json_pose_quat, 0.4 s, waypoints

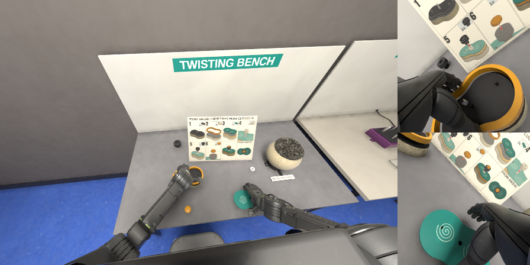R 291 -291 54, -7 0 -100, 100 -1 -7, 81, tips 13 -22 97, 18 101 97, 3 102 98, -11 102 95, -24 99 77. L 447 18 64, -1 -2 -100, -100 -4 1, 81, tips 15 11 103, 18 -88 104, 2 -85 104, -11 -86 102, -23 -92 82. Base. Head -7 49. Camera 130 -11 796, 65 -8 -75, -12 -99 0
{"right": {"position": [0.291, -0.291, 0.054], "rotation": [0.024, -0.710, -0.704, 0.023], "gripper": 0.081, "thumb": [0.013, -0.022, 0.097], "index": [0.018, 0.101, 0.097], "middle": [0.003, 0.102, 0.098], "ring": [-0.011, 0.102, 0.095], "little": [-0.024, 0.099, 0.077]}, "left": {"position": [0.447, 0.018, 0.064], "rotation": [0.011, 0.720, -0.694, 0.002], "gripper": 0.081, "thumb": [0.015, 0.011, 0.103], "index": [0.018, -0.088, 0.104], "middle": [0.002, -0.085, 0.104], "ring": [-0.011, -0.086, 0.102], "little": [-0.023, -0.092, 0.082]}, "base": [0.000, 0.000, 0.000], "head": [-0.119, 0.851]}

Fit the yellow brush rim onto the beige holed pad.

{"right": {"little": [-0.024, 0.099, 0.076]}, "left": {"position": [0.447, 0.018, 0.049], "gripper": 0.071, "thumb": [0.014, -0.001, 0.106], "index": [0.018, -0.086, 0.104], "middle": [0.002, -0.080, 0.104], "ring": [-0.011, -0.082, 0.102]}, "head": [-0.122, 0.851]}
